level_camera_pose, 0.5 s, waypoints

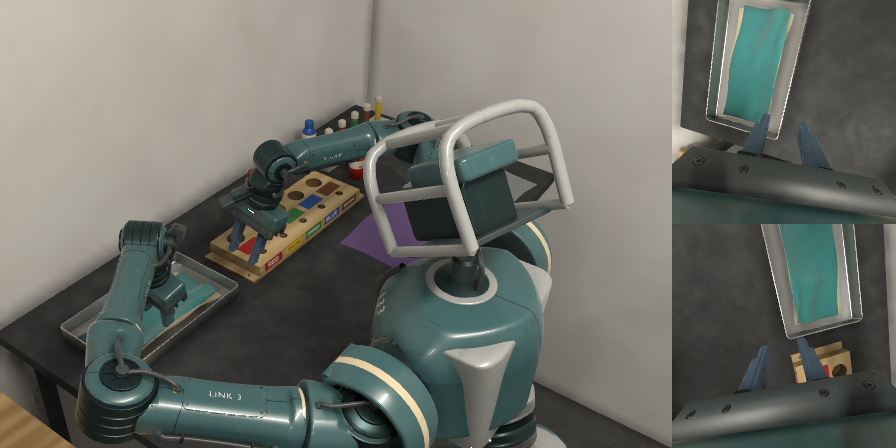R -144 895 1144, -29 96 -4, -80 -22 56, 38. L -276 893 965, -6 95 29, 80 22 -56, 38. Base. Camera 1031, 2 58 81, 100 -4 0
R464724536471596496420478556038 L431723491494595529580522444038 B500500500

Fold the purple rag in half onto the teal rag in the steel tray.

R471720537474596493420483557038 L439719494498596527580518443038
